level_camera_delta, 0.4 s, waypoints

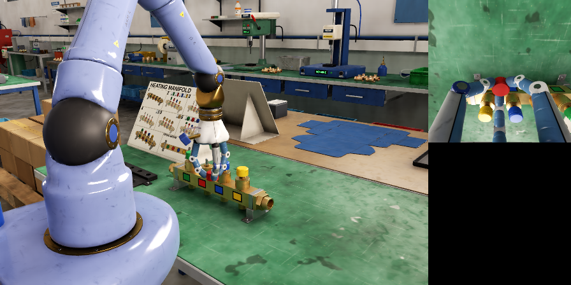R -15 378 932, 0 100 -1, -27 1 96, 24, tips 0 -17 145, 17 11 145, -20 11 145. Base. Camera 506, -1 30 95, 100 3 0

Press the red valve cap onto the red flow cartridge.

R480455617500500501485t500526483i466480473m536481473 B500500500
